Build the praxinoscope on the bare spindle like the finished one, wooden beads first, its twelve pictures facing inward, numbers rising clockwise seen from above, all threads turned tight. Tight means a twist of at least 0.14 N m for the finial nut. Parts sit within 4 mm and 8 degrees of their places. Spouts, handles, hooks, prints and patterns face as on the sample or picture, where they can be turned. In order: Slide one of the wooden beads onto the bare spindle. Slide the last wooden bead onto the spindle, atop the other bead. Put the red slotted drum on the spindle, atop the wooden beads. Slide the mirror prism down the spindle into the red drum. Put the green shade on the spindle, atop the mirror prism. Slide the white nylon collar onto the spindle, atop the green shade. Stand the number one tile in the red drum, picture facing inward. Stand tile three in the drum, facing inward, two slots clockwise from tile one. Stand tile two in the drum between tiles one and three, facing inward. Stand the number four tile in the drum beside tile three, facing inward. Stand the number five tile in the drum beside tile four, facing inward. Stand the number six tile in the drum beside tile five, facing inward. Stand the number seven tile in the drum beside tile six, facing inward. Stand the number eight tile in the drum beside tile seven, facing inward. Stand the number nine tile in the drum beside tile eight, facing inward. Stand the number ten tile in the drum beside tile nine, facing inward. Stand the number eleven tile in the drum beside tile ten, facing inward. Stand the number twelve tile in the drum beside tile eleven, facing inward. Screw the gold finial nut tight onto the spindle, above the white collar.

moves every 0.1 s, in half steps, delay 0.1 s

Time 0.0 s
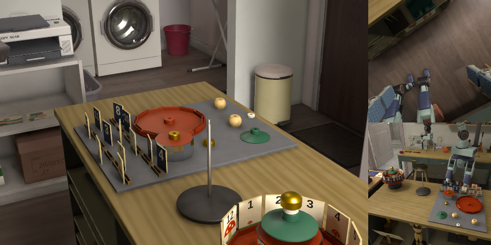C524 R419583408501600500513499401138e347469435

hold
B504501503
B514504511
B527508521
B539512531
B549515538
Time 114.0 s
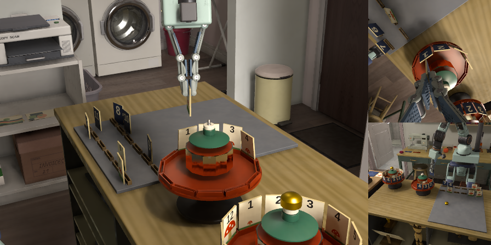C524 R503584488502597476599501511002e422480487

R592474448499508499500
R592480448499510499500
R590498450499510499500
R585520453499510496500
R562558466499510496500
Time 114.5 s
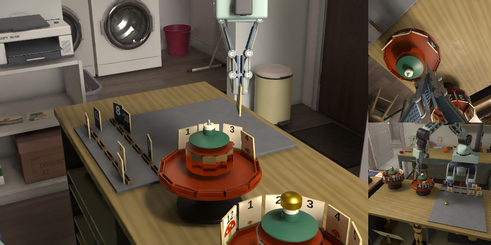C524 R527580474500597476600501502002e439498483

R537586481499508499500
R517594492499506499500
R506580500
R499558501
R500540500
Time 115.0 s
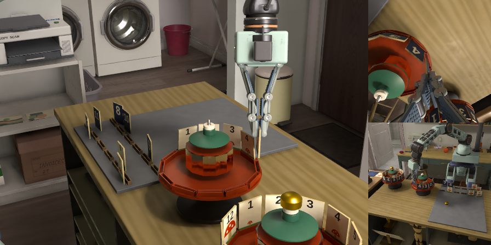C524 R534601470499597475600500496002e449515483

R500520500
R500506500
hold
hold
R500504500
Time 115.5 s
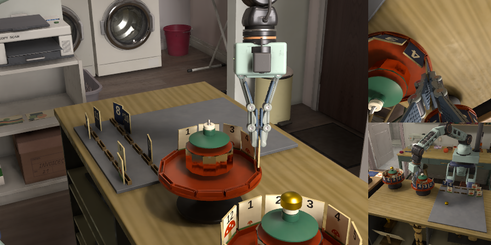C524 R534605470499597475600500497002e449516483

R500506500
R500510500
R500512500
R500512500
R500512500
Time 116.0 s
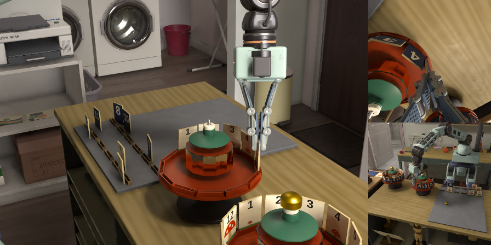C524 R534607470499597475600500497002e450517483

R500512500
R500510500
R500506500
hold
hold
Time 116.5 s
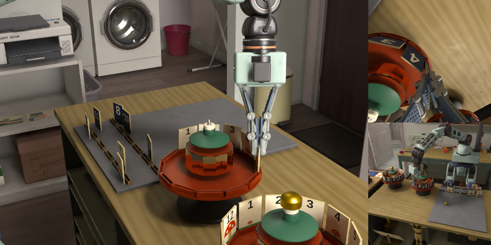C524 R534610470499597475600500497002e450518483

hold
R500500500500500500510
hold
hold
hold
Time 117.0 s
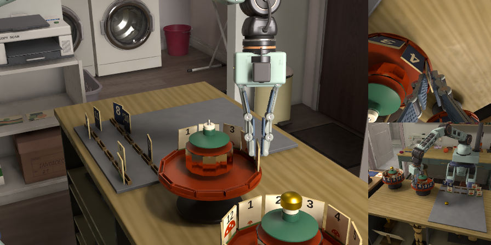C524 R534610470499597475600500497016e450518483

R500490500
R500474500
R500446500501498499500
R500420500503496500500
R487408507506492500500
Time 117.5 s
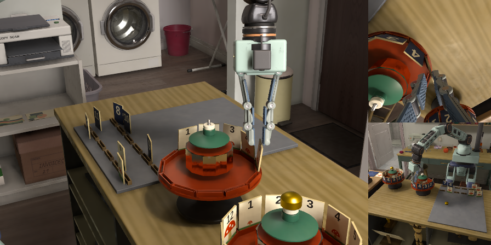C524 R534601470500597476600499498016e449515483

R464416520510488502500e458428482
R440442535511486500500e444414479
R418486545511486500500e435414484
R405516554511484503500e435420490
R404528553511486503500
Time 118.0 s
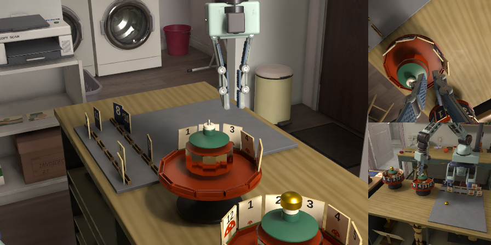C524 R520588478503599484600499509016e436495479

R404534553513486505500
R404534553513486505500
R404534553513484505500
R404534553513484505500
R408540552513486505500
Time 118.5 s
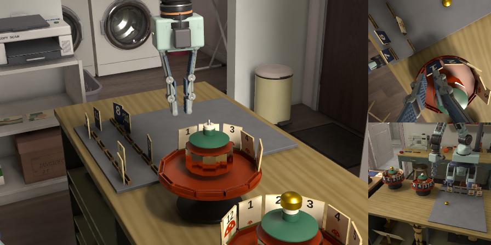C524 R494596493502600495597499524016e421481478

R410546550511486506500
R414552549511484506500
R420558546511486506500
R425562543511486506500
R437558538511488506500
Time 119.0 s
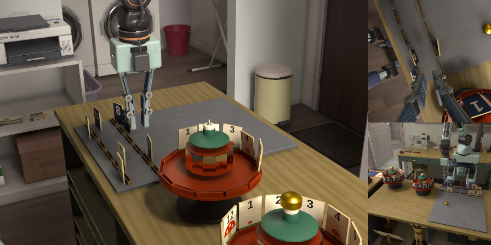C524 R471611506498600505593500537016e416477478

R451546530508490503500
R466534519506492503500
R478520512
hold
hold
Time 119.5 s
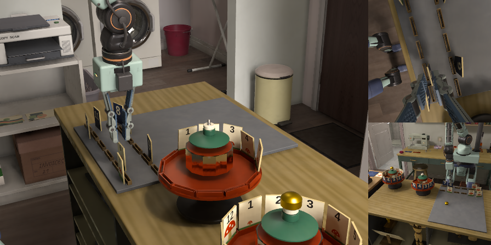C524 R460620512495599511590500543016e420480478

hold
hold
R501514499
R501528499
R501534499
R501532499
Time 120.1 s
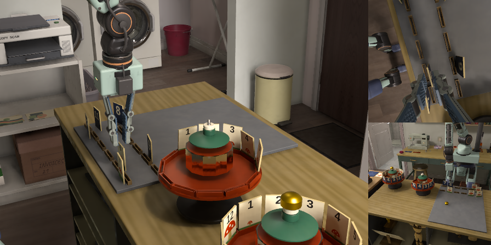C524 R461623512495599511590500543016e422481478

R500526500
R500518500
R500508500
hold
R500500500
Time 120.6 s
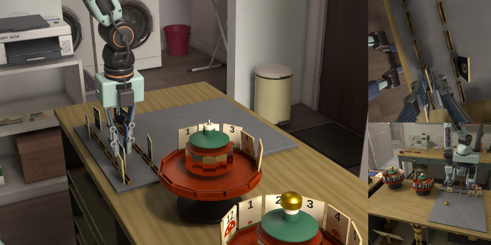C524 R461629512495599511590500543016e426485478

R500500500500498500484
hold
R500502500
hold
hold
